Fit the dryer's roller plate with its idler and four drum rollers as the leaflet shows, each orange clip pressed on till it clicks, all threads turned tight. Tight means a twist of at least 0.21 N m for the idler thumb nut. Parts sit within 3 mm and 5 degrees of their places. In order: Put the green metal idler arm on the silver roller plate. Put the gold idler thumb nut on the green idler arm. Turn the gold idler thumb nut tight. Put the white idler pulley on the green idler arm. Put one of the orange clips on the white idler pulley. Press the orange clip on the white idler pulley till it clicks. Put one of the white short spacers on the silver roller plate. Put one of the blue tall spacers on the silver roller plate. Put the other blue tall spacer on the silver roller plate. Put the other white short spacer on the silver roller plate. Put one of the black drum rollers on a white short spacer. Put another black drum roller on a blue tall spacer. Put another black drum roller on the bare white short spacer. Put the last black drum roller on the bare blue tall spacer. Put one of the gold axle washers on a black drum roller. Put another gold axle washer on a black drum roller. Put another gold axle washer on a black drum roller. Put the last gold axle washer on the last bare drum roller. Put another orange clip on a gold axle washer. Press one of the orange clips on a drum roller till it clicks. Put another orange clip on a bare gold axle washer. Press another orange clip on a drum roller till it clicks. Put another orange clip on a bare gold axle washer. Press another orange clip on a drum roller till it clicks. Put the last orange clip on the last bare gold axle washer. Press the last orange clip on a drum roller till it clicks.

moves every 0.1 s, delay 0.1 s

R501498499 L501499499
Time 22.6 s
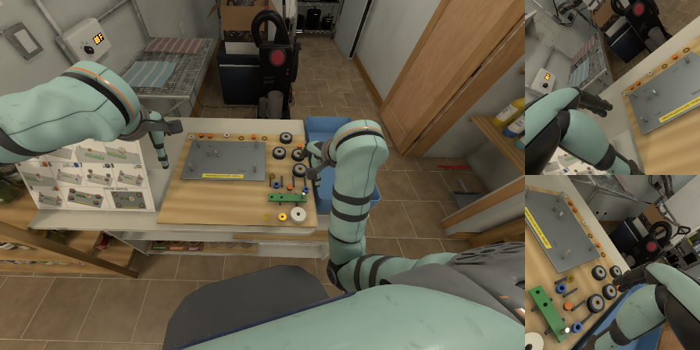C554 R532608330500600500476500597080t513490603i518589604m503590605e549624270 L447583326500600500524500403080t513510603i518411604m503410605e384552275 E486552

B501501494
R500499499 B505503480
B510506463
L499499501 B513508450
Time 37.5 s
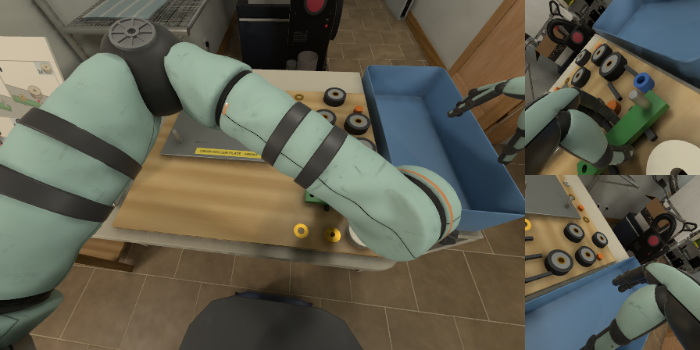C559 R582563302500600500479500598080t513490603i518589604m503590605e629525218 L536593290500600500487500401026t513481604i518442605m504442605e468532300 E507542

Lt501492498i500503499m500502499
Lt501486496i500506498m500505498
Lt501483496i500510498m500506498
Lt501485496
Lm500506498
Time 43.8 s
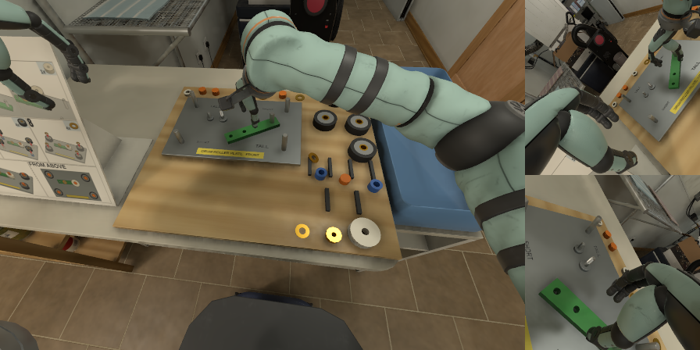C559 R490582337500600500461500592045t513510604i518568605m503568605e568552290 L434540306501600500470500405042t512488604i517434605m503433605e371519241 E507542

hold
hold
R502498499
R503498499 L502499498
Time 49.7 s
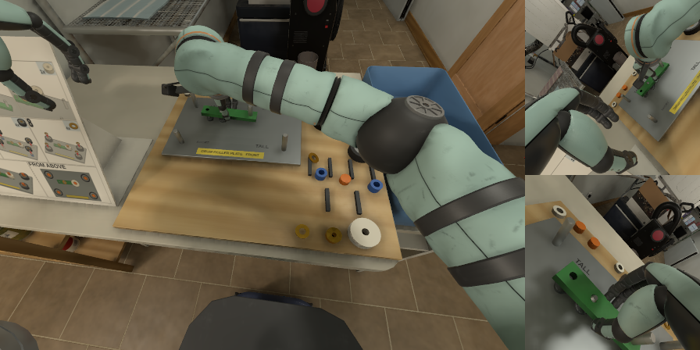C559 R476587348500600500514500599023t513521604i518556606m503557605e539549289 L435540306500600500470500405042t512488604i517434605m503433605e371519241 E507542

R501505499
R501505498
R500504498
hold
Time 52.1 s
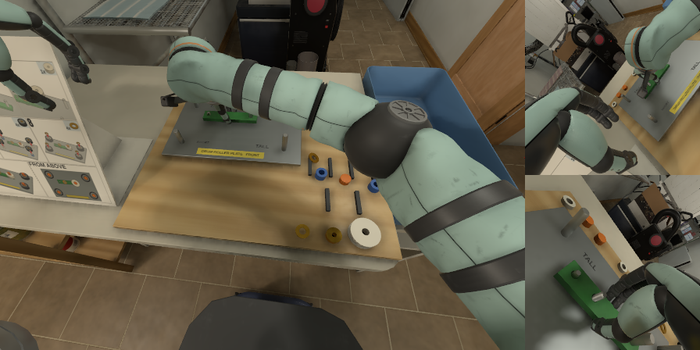C559 R476590348510599501510498599023t513521604i518556606m503557605e535549288 L435540306500600500470500405042t512488604i517434605m503433605e371519241 E507542

Rt500504499i500497499m500499500
R501498498t500499500i500501500m500501500
Rt500499500i500501500m500501500
Rt500498500i500502500m500502500
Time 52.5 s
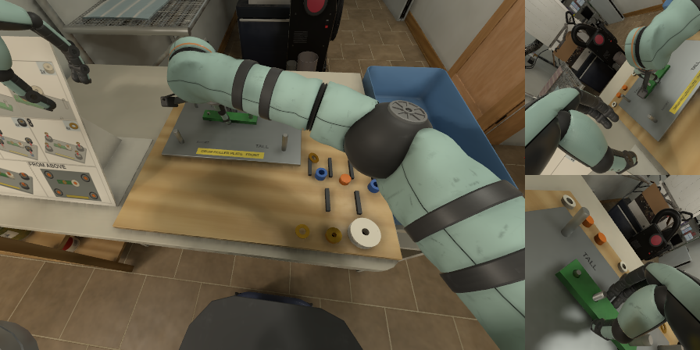C559 R476590348510599501510498599026t513520604i518558606m503558605e536549288 L435540306500600500470500405042t512488604i517434605m503433605e371519241 E507542

Rt500498500i500502500m500503500
Rt500494500i500507500m500506500
Rt500492500i500510500m500509500
Ri500508500m500507500
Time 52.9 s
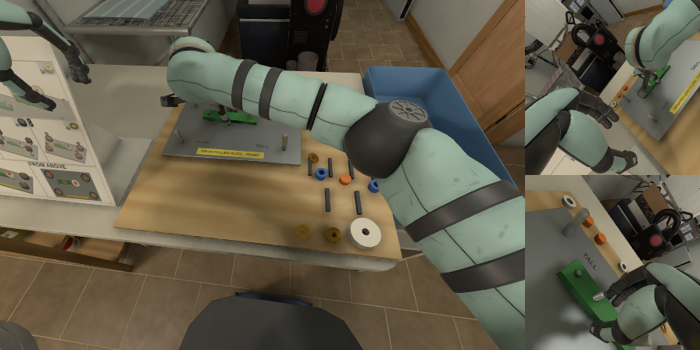C559 R476590348510599501510498599034t513516604i518562606m503563605e536549288 L435540306501600500470500405042t512488604i517434605m503433605e371519241 E507542

hold
Ri500501500
hold
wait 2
R502495498
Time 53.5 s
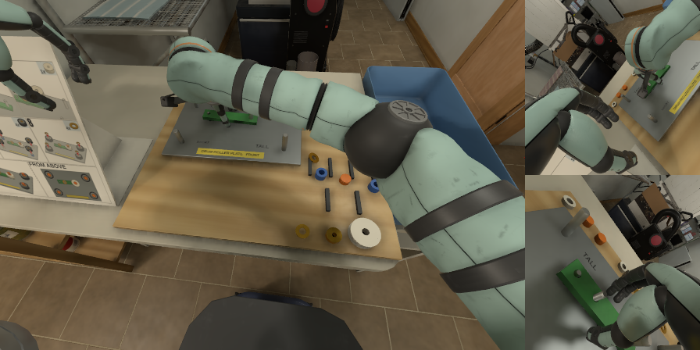C559 R476590348510599501510498599045t513511604i518568606m503568605e536549288 L435540306501600500470500405042t512488604i517434605m503433605e371519241 E507542

R503487497
R504480494500497500500
R511478483499485500500
R521480471499474499500e553498510
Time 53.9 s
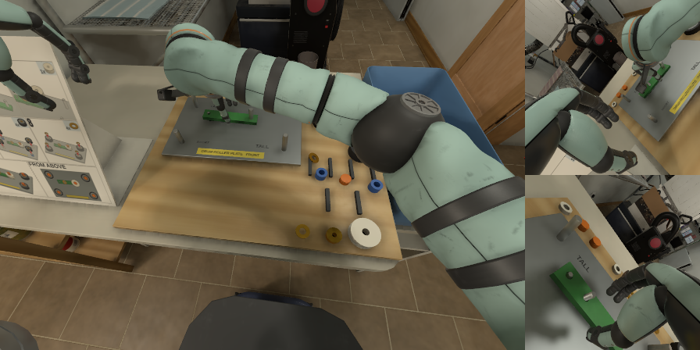C559 R477584346510599501505498600045t513511604i518568606m503568605e538547288 L435540306501600500470500405042t512488604i517434605m503433605e371519241 E507542

R528484463499469499500 L502498499500500501500
R530490459498468499500 L502498499
R530494458497468499500
R529496458497468499500
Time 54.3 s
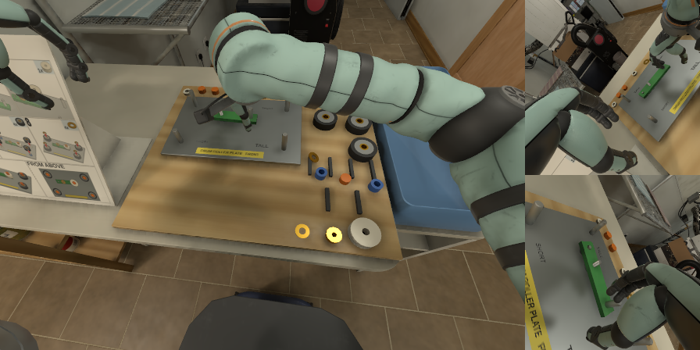C559 R488578329510599506459499591045t513511604i518568606m503568605e563548290 L435539306500600500470500405042t512488604i517434605m503433605e371519241 E507542

R529498458497468499500
R530499458496467500500
R531501458496467500500
R530502458496468499500
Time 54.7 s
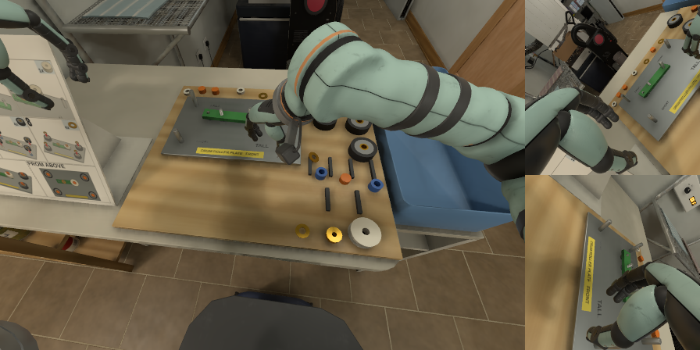C559 R499578313508599507424501565045t513511604i518568606m503568605e584554285 L434539306500600500470500405042t512488604i517434605m503433605e371519241 E507542

R530502458496468499500e532517479
R529502458496468500500
R529503459496468500500
R530504459496467500500
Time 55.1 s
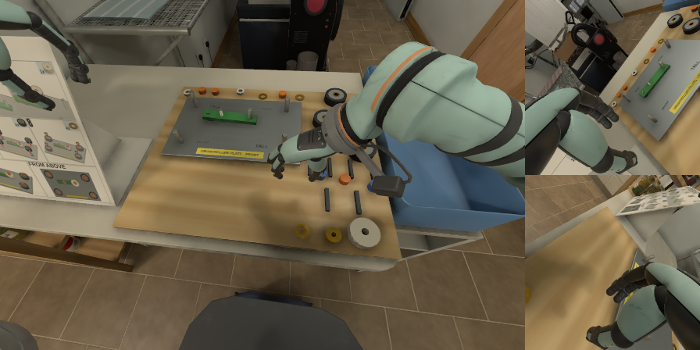C559 R514580293504600506401503516045t513511604i518568606m503568605e600561276 L434540306500600500470500405042t512488604i517434605m503433605e371519241 E507542

R530505459496467501500
R528505460496468501500e518510480
R522503468495468500500e508507490
R515502478495470500500
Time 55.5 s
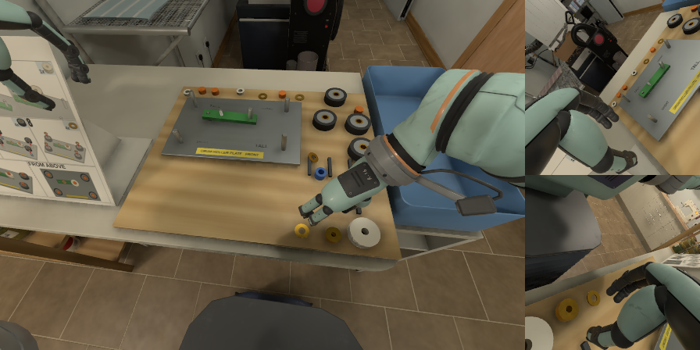C559 R526582276500600503406501467045t513511604i518568606m503568605e610565266 L434539306500600500470500405042t512488604i517434605m503433605e371519242 E507542

R508500489497481500500
hold
hold
R500499498
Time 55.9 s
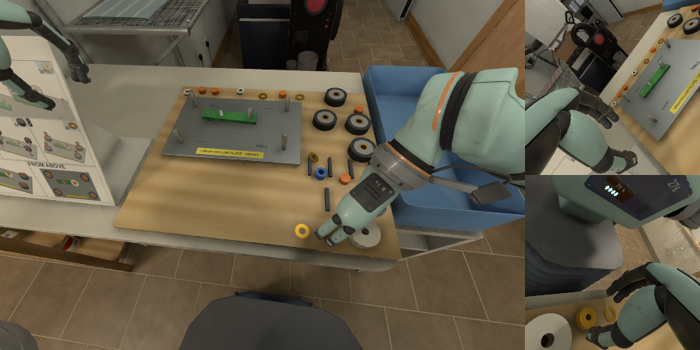C559 R529583272500600500416500447045t513511604i518568606m503568605e610566265 L434539306500600500470500405042t512488604i517434605m503433605e371519242 E507542

R500501498t500503500i500497500m500497500
R500509499t500505500i500495500m500495500
R499518499
R499519499t500505500i500494500m500495500
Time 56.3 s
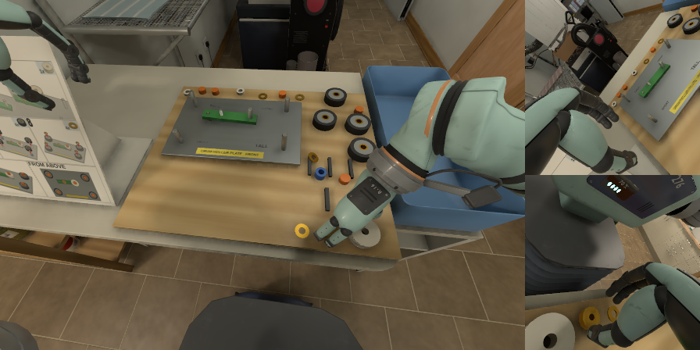C559 R528586272500600500416500446039t513514604i518565606m503565605e610567265 L434539306500600500470500405042t512488604i517434605m503433605e371519242 E507542

R500516499i500494500m500495500
R500511499t499504500i500494500m500495500
R500507499t499504500i500493500m500495500
Rt500504500i500493500m500495500
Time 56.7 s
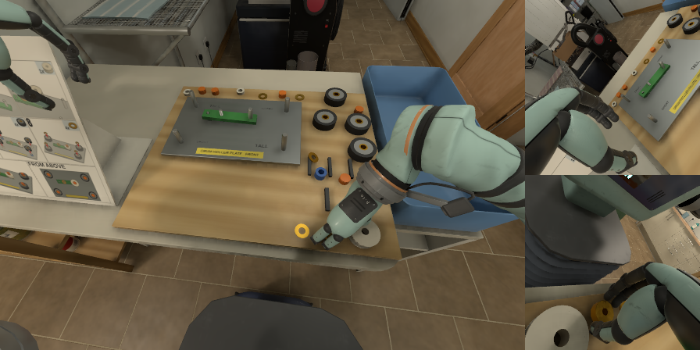C559 R528593272500600500416500447028t513518604i518558606m503559605e610573263 L434539306500600500470500405042t512488604i517434605m503433605e371519242 E507542

Rt500504500i500493500m500495500
Rt500499500i500498499m500495500
Rm500495500
Rm500497500
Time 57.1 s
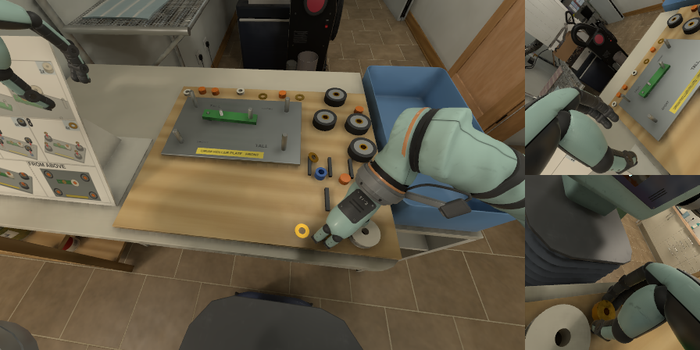C559 R528593272500600500415500447023t512518605i518555606m503554605e610573262 L434539306500600500470500405042t512488604i517434605m503433605e371519242 E507542

Rt501507499i500494499m500500499
Rt501512498i500492499m500500499
hold
R500500499t501510498m500498499
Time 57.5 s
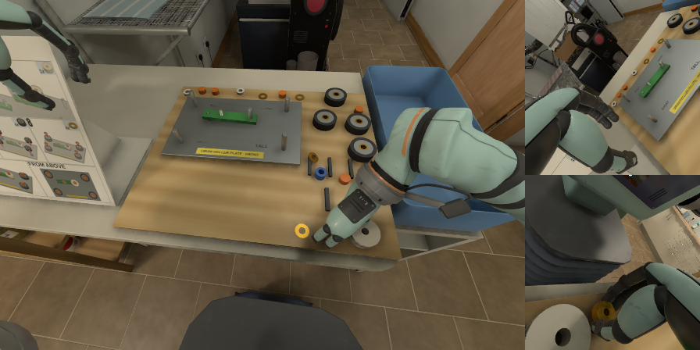C559 R528593272500600500415500447022t513519605i518553606m503554605e610573262 L434539306500600500470500405042t512488604i517434605m503433605e371519242 E507542

Ri499493498
hold
Rt501510498i499493498
Rt501512497i499492497m501497499
hold
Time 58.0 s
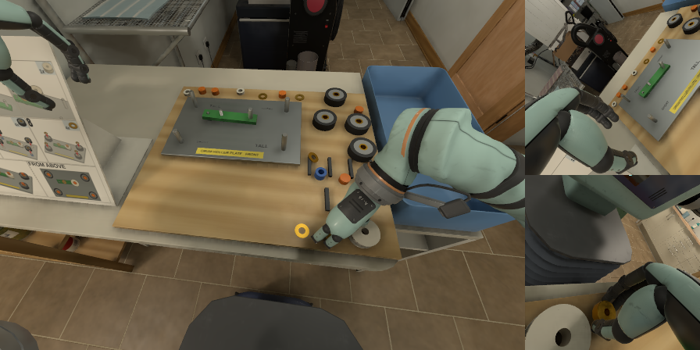C559 R528593272500600500415500447021t512520604i518553606m503553605e610574262 L434539306500600500470500405042t512488604i517434605m503433605e371519242 E507542

R498496501
R496491505
R491487512500503500500
R483485522500508500500e484495518
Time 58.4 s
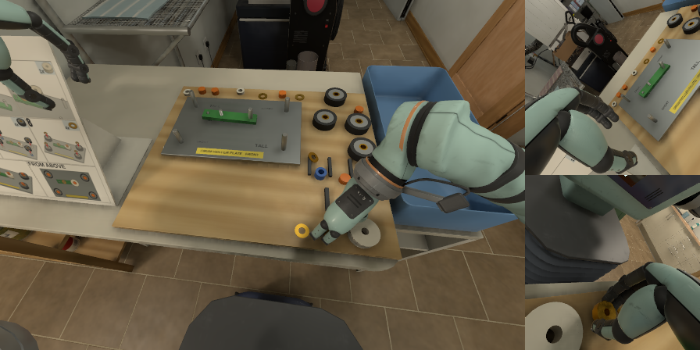C559 R526591274500600500415500447020t512520604i518553605m504553605e609572264 L434539306500600500470500405042t512488604i517434605m503433605e371519242 E507542

R476485530500511500500e477496521
R472486536501513500500e474494523
R470487539501513500500
R469488540501513501500
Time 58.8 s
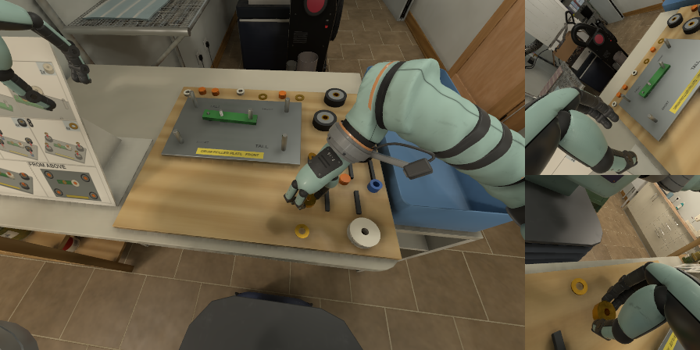C559 R516586288501600499407500462020t512520604i518553605m504553605e599569273 L434540306500600500470500405042t512488604i517434605m503433605e371519242 E507542

R468489541501513501500
R469491540501513501500
R469492540501513501500
R469492541502513501500
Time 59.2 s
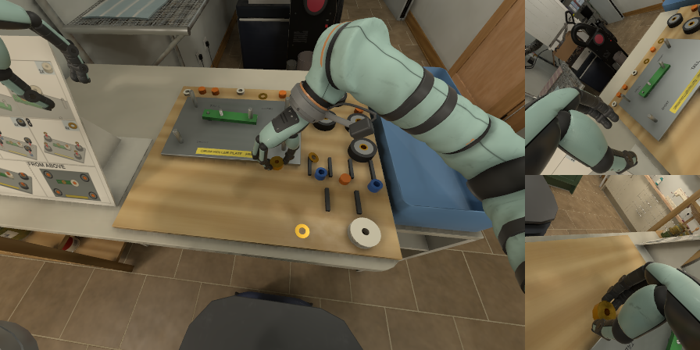C559 R502582307500600498402500480020t512520604i518553605m504553605e586565283 L434539306500600500470500405042t512488604i517434605m503433605e371519241 E507542

R469493541502513500500
R469494540502513500500
R468494540502513501500
R468494541502513501500
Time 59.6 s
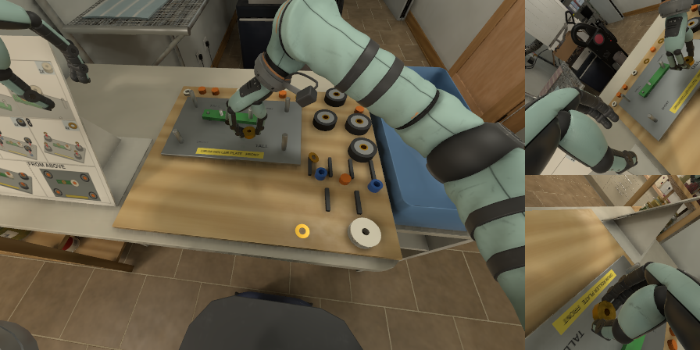C559 R487580325501600498400501499020t512520604i518553605m504553605e569559288 L434539306500600500470500405042t512488604i517434605m503433605e371519241 E507542

R469495540502513501500
R471496539502514501500
R476497532502514500500
R483497522502513500500
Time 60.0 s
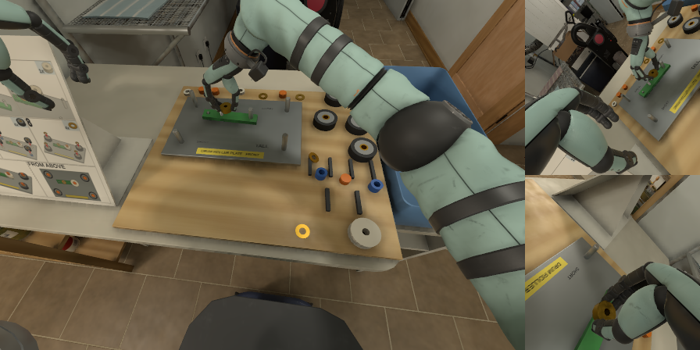C559 R474578343500600498402501519020t512520604i518553605m504553605e548552290 L435539306500600500470500405042t512488604i517434605m503433605e371519241 E507542

R491497512502510501500t502512498
R497498504
hold
hold
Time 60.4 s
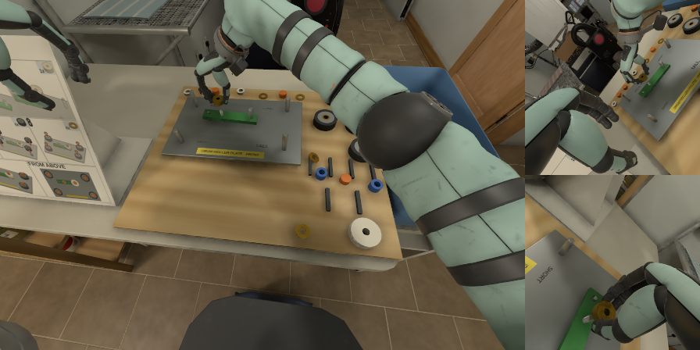C559 R470578348500600499405500530020t513520605i518553605m504553605e539547289 L435539306500600500470500405042t512488604i517434605m503433605e371519242 E507542

hold
hold
hold
R502498498
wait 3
R501505497
